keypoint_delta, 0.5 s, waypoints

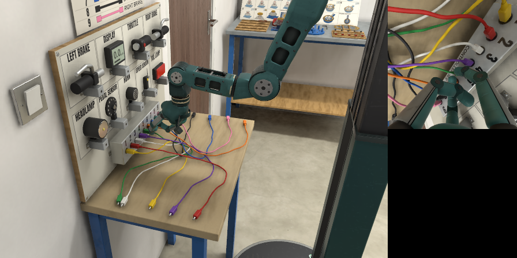R -135 610 1054, -62 76 19, -73 -65 22, 20, tips 0 28 103, 11 7 153, -11 6 152. Base. Camera 1511, 0 50 87, 100 0 0

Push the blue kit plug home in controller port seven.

R525478563503503501497497502t500500500i500499500m500499500 B500500500
